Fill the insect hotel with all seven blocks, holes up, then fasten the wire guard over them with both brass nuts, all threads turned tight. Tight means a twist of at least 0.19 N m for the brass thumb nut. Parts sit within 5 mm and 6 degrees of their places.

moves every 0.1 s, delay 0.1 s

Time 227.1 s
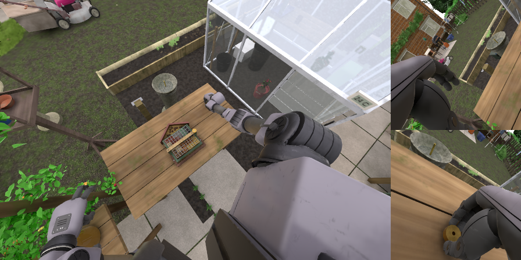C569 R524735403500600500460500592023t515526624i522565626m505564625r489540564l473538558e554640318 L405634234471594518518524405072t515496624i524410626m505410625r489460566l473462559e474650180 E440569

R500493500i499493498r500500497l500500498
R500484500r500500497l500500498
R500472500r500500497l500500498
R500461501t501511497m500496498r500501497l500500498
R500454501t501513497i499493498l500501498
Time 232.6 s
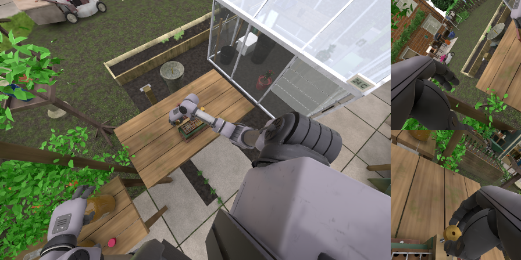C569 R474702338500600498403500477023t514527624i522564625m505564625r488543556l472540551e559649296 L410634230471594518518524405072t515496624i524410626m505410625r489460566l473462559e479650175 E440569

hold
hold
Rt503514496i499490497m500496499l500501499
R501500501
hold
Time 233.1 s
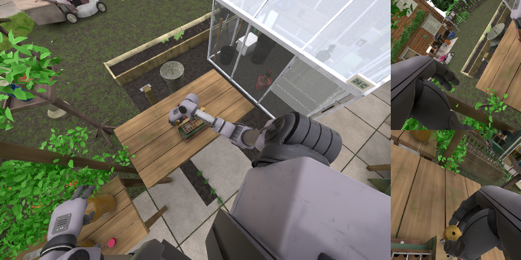C569 R474702338500600498403500477023t515527624i522564625m505564625r488543556l472540550e559648296 L410634230471594518518524405072t515496624i524410626m505410625r489460566l473462559e479650175 E440569

Rt502512497i499491497m500497499
Rt501509498i499493498m500498499
hold
hold
R500504500
R500508500501499501500
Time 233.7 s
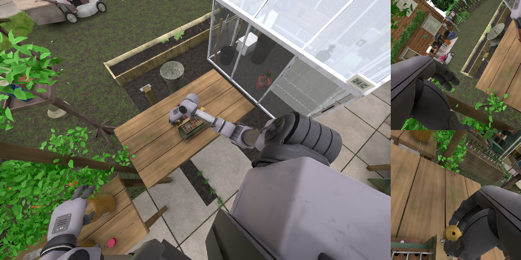C569 R474702338500600498403500477023t515526624i522564625m505564625r488543556l472540550e559648296 L410634230471594518518524405072t515496624i524410626m505410625r489460566l473462559e479650175 E440569

R500510500
R500511500501499501500
R499509500
R500507500
R500505500
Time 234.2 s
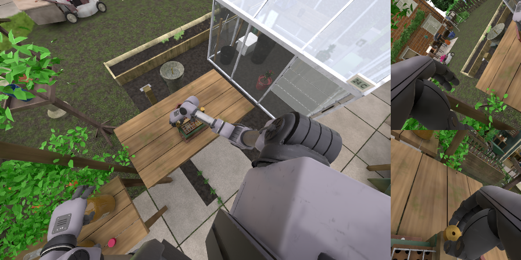C569 R474708338499600499403499476023t515526624i522564625m505564625r488543556l472540550e558649296 L410634230471594518518524405072t515496624i524410626m505410625r489460566l473462559e479650175 E440569

R500504500
hold
hold
R500500500
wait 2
R500502500
R500503500
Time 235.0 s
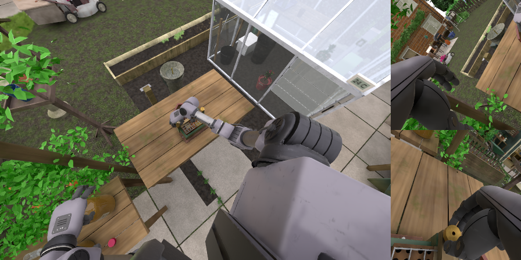C569 R474709338499600499403499476023t515526624i522564625m505564625r488543556l472540550e558649295 L410634230471594518518524405072t515496624i524410626m505410625r489460566l473462559e479650175 E440569

R500502500
hold
Rt501511498i499492498
Rt501512497i499491497m500497499
R500501500500503500500t501514497i499490497m500496499
R500501500500522500500
R501501500499542499500
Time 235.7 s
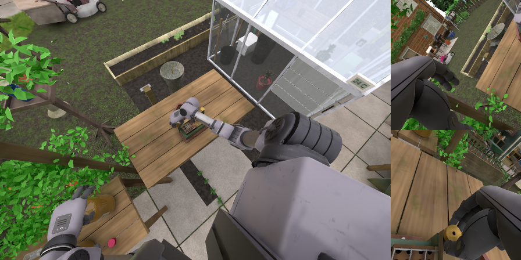C569 R474710338499600499402499480023t514527624i522564625m505564625r488543556l472540550e558649295 L410634230471594518518524405072t515496624i524410626m505410625r489460566l473462559e479650175 E440569

R501502500499553499500
R501501501500555500500
R501501500501556500500
R501502500500556499500
R501501500500556499500
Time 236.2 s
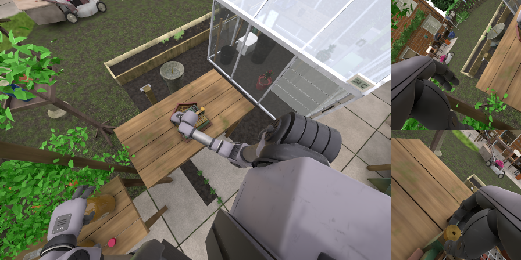C569 R474710338499600498434501575022t513527624i522564625m505564625r488543556l472540550e554653271 L410634230471594518518524405072t515496624i524410626m505410625r489460566l473462559e479650175 E440569

R501501500500556499500
R501502500500556498500t503513497
R501502500500555498500
R501501499500555498500
R501502499500555499500
